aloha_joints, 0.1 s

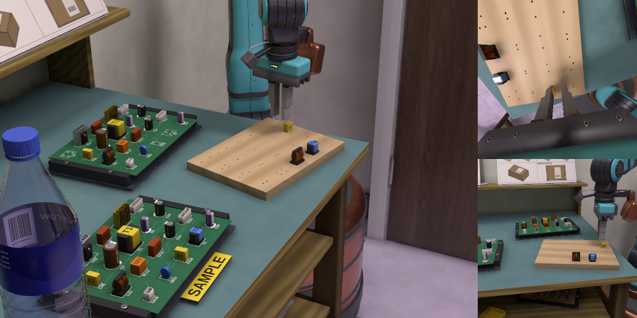R joints -43 -13 118 -1 75 -135, 390 306 906, 1 -1 -100, -4 -100 1, 17. Camera 1655 1109 1582, -72 -52 -46, -58 82 -2
[-0.754, -0.234, 2.068, -0.013, 1.306, -2.348, 0.15]

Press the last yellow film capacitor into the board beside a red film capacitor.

[-0.784, -0.227, 2.073, -0.004, 1.293, -2.335, 0.15]
